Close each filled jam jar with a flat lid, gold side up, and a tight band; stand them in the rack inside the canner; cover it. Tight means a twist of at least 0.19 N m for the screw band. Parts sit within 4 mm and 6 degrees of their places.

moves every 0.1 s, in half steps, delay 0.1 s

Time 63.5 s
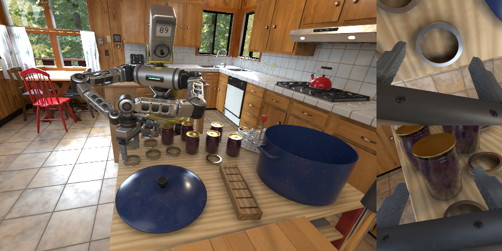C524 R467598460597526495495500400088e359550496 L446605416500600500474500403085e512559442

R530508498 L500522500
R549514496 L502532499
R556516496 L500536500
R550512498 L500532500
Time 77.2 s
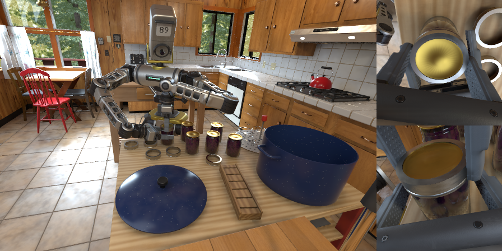C524 R482602461584526547548500413088e392552480 L479594459500600500506500400070e549555451

R487498492 L500478500
R475494486 L503452500e503460493
R463488480e488488501 L514422495498492501500e513438501
R456486477e487486502 L531402488494480502500e525440511
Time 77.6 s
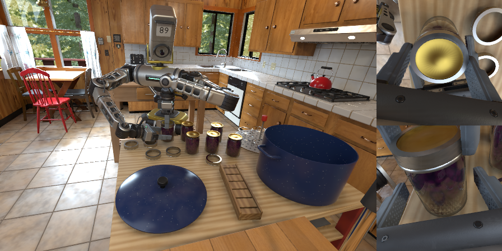C524 R478601459585526547548500412088e390551481 L481585459500600500508500400070e550548451

R460486479e487490502 L553396481491468504500e547450528
R469492485 L573402474487456507500e567460548
R484496492 L592416473487444509500e583470571
L604432474484436512500
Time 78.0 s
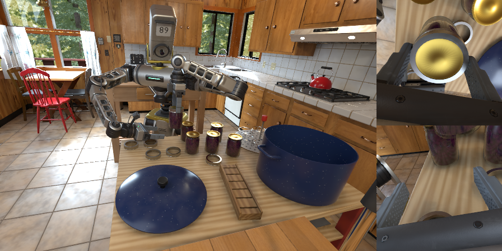C524 R471599455585526547548500412088e388550481 L496564454496600491539493408070e564539461

R500500500 L616452476485430516500
L621468476484426519500
L625478479486424522500
L628480482488424524500
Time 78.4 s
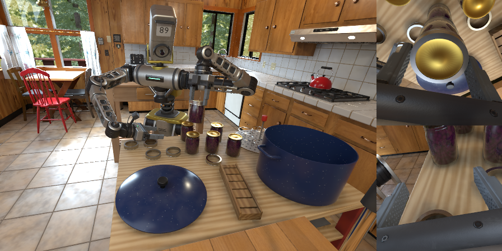C524 R471599455585526547548500413088e388550481 L522556449491597477582494443070e582540489

L628478489493422525500
L628478496499422526500
L626482507503424525500e506500607
L625484516508424524500e497478606
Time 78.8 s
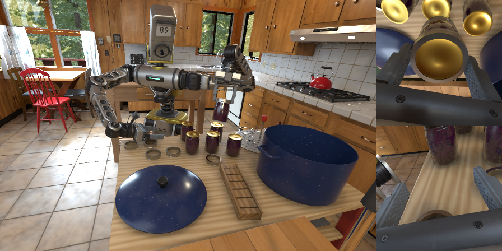C524 R471599455585526547548500412088e388550481 L550553448488594469599512499070e587542516

L625480523508424524500e489462597
L624478529508424524500e483456582
L623480534509424523500e481458566
L621482538511424522500e485468541
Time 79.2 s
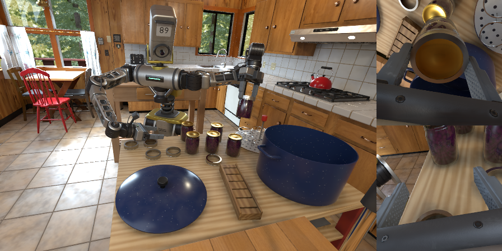C524 R471598455585526547548500412088e388550481 L578549454489594469580527554070e584533534

L620484544515424521500e488470524
L621490551522424516500
L619496559527426510500
L613504564532426507500e486446491
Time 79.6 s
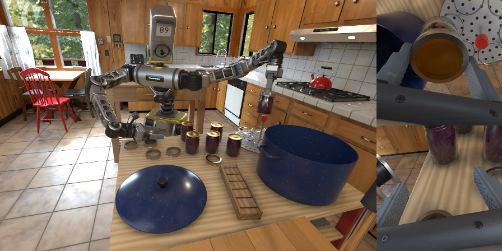C524 R471599455585526547548500413088e388550481 L604547465492597478533523592070e581525536

L606528564533430501500e488452487
L592556559528438497500e496480488
L570588546519454496500
L548606532515470497500
